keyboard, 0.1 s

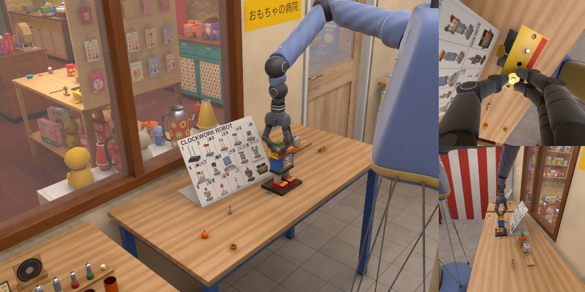R 210 803 1668, -1 100 0, 91 1 -41, 10, tips 0 -17 176, 15 16 177, -15 15 177. Base. Camera 1000, -2 42 91, 100 5 0

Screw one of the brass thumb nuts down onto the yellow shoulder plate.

> e4 x10
